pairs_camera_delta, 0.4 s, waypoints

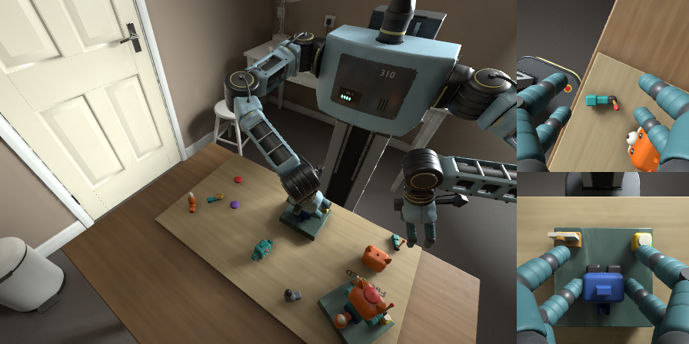R 152 100 714, 28 35 89, 81 42 -41, 59, tips 19 -38 131, 19 38 131, -19 27 131, -19 -27 131. L 414 153 624, 34 72 61, -23 69 -69, 64, tips 19 40 131, 19 -40 131, -19 -40 131, -19 40 131. Base. Camera 650, 1 -70 -71

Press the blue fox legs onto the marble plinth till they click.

R: position x=-1 y=-11 z=-10 rotation rx=-0.1 ry=-0.3 rz=-0.1 grip=+8 thumb thumb_x=+0 thumb_y=-4 thumb_z=+0 index index_x=+0 index_y=+3 index_z=+0 middle middle_x=+0 middle_y=+6 middle_z=+0 ring ring_x=+0 ring_y=-5 ring_z=+0 | L: position x=+0 y=+0 z=+0 grip=+1 thumb thumb_x=+0 thumb_y=+0 thumb_z=+0 index index_x=+0 index_y=-1 index_z=+0 middle middle_x=+0 middle_y=+0 middle_z=+0 ring ring_x=+0 ring_y=+0 ring_z=+0 | base forward=+0 left=+0 turn_left=+0.0
